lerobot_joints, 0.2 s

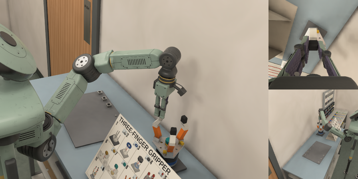R joints -34 122 75 80 60 108 9, 711 -123 263, 0 0 -100, 90 43 1, 21. Torso joints 615. Base. Camera -15 -936 1014, 49 70 -52, 84 -53 9
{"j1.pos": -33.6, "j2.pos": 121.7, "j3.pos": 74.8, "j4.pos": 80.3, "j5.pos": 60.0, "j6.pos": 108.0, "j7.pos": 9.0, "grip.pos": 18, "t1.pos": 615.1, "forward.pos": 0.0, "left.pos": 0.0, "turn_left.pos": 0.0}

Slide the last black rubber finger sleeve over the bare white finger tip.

{"j1.pos": -34.2, "j2.pos": 120.8, "j3.pos": 75.1, "j4.pos": 82.2, "j5.pos": 60.5, "j6.pos": 106.8, "j7.pos": 8.5, "grip.pos": 9, "t1.pos": 615.1, "forward.pos": 0.0, "left.pos": 0.1, "turn_left.pos": 0.0}
